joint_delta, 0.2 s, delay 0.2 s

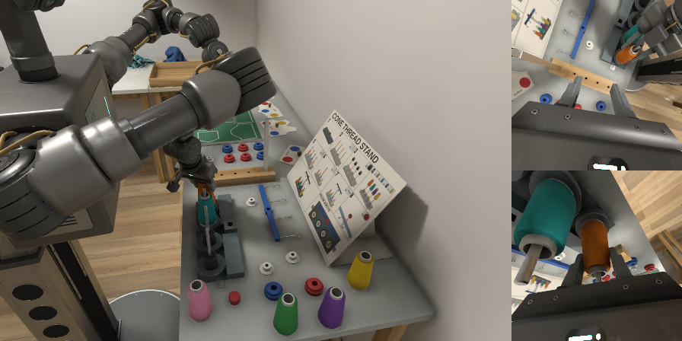R joints 106 -15 -116 124 -52 -27 -11, 342 98 97, 24 35 -91, -82 58 0, 45. L joints 119 54 -110 126 -57 22 -98, 439 232 243, 2 -42 -91, -100 -6 0, 52. Torso joints 699. Base. Camera 291 -661 675, 22 79 -57, 96 -27 1

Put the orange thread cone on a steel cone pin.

R501495499498497502503518 L500500500500500500501500 B500500500
